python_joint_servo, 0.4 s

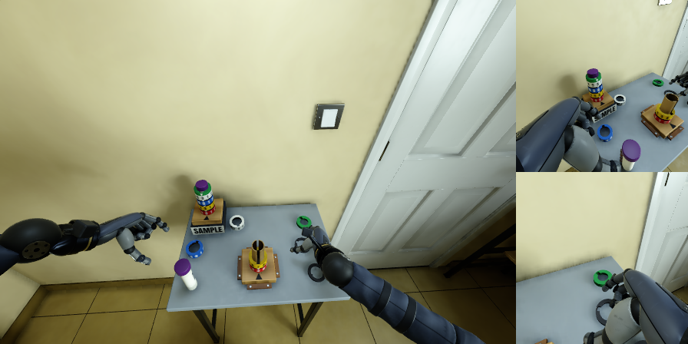R joints 7 41 -42 118 -7 -62 111, 497 -171 66, 39 47 -79, 77 -64 0, 50, tips 15 2 124, 15 91 125, 6 44 74, -10 40 66, -21 40 59. L joints 26 87 -42 127 84 -33 35, 421 242 216, -10 -49 -87, -98 20 0, 51, tips 15 -2 124, 15 -92 125, 6 -44 74, -10 -40 66, -22 -39 59. Torso joints 744. Base. Camera 135 -5 685, 76 -4 -64, -6 -100 0
right.servo_j([0.130, 0.713, -0.725, 2.055, -0.121, -1.078, 1.945])
right.gripper.move(0.050)
right.move_thumb(0.015, 0.002, 0.124)
right.move_index(0.015, 0.091, 0.125)
right.move_middle(0.006, 0.044, 0.074)
right.move_ring(-0.010, 0.040, 0.066)
right.move_little(-0.021, 0.040, 0.059)
left.servo_j([0.451, 1.514, -0.737, 2.224, 1.463, -0.574, 0.613])
left.gripper.move(0.051)
left.move_thumb(0.015, -0.002, 0.124)
left.move_index(0.015, -0.092, 0.125)
left.move_middle(0.006, -0.044, 0.074)
left.move_ring(-0.010, -0.040, 0.066)
left.move_little(-0.022, -0.039, 0.059)
torso.move(0.744)
base.move(0.000, 0.000, 0.000)

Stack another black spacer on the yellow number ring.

right.servo_j([0.106, 0.655, -0.684, 2.013, -0.209, -1.171, 2.029])
right.move_index(0.015, 0.092, 0.125)
right.move_little(-0.021, 0.040, 0.060)
left.servo_j([0.450, 1.513, -0.737, 2.224, 1.461, -0.573, 0.614])
left.move_thumb(0.015, -0.001, 0.124)
left.move_index(0.015, -0.092, 0.126)
left.move_ring(-0.010, -0.041, 0.066)
left.move_little(-0.021, -0.039, 0.059)
